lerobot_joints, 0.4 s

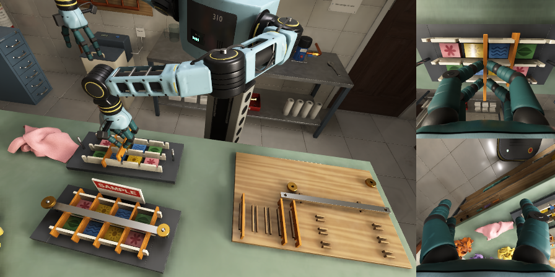R joints 130 84 -115 118 -79 101 125, 383 -361 1096, 0 0 -100, 0 100 0, 112, tips 19 -66 131, 19 66 131, -19 66 131, -19 -66 131. L joints 92 1 -104 64 -82 81 2, 510 -29 952, -2 3 -100, 51 -86 -4, 0, tips 19 7 131, 19 -9 130, -19 -9 130, -19 7 131. Torso joints 739. Base. Camera 734 432 1500, -56 -35 -75, -60 80 7
{"right_j1.pos": 129.9, "right_j2.pos": 83.8, "right_j3.pos": -114.7, "right_j4.pos": 118.5, "right_j5.pos": -79.3, "right_j6.pos": 101.2, "right_j7.pos": 124.8, "right_grip.pos": 100, "right_thumb_x.pos": 18.6, "right_thumb_y.pos": -65.9, "right_thumb_z.pos": 131.1, "right_index_x.pos": 18.6, "right_index_y.pos": 65.8, "right_index_z.pos": 131.2, "right_middle_x.pos": -18.6, "right_middle_y.pos": 65.8, "right_middle_z.pos": 131.2, "right_ring_x.pos": -18.6, "right_ring_y.pos": -65.8, "right_ring_z.pos": 131.2, "left_j1.pos": 91.7, "left_j2.pos": 1.4, "left_j3.pos": -103.5, "left_j4.pos": 63.8, "left_j5.pos": -82.3, "left_j6.pos": 80.8, "left_j7.pos": 2.1, "left_grip.pos": 0, "left_thumb_x.pos": 18.7, "left_thumb_y.pos": 7.0, "left_thumb_z.pos": 130.5, "left_index_x.pos": 18.6, "left_index_y.pos": -8.7, "left_index_z.pos": 130.3, "left_middle_x.pos": -18.6, "left_middle_y.pos": -9.0, "left_middle_z.pos": 130.3, "left_ring_x.pos": -18.6, "left_ring_y.pos": 6.8, "left_ring_z.pos": 130.6, "t1.pos": 739.5, "forward.pos": 0.0, "left.pos": 0.0, "turn_left.pos": 0.0}

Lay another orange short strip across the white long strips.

{"right_j1.pos": 129.8, "right_j2.pos": 83.9, "right_j3.pos": -114.7, "right_j4.pos": 118.4, "right_j5.pos": -79.3, "right_j6.pos": 101.2, "right_j7.pos": 124.7, "right_grip.pos": 100, "right_thumb_x.pos": 18.6, "right_thumb_y.pos": -65.8, "right_thumb_z.pos": 131.2, "right_index_x.pos": 18.6, "right_index_y.pos": 65.7, "right_index_z.pos": 131.2, "right_middle_x.pos": -18.6, "right_middle_y.pos": 65.7, "right_middle_z.pos": 131.2, "right_ring_x.pos": -18.6, "right_ring_y.pos": -65.7, "right_ring_z.pos": 131.2, "left_j1.pos": 91.5, "left_j2.pos": 1.2, "left_j3.pos": -103.7, "left_j4.pos": 63.6, "left_j5.pos": -82.7, "left_j6.pos": 80.4, "left_j7.pos": 2.2, "left_grip.pos": 0, "left_thumb_x.pos": 18.7, "left_thumb_y.pos": -13.2, "left_thumb_z.pos": 119.1, "left_index_x.pos": 18.6, "left_index_y.pos": 20.9, "left_index_z.pos": 111.5, "left_middle_x.pos": -18.6, "left_middle_y.pos": 18.8, "left_middle_z.pos": 112.3, "left_ring_x.pos": -18.6, "left_ring_y.pos": -22.5, "left_ring_z.pos": 111.1, "t1.pos": 739.5, "forward.pos": 0.0, "left.pos": 0.1, "turn_left.pos": 0.0}
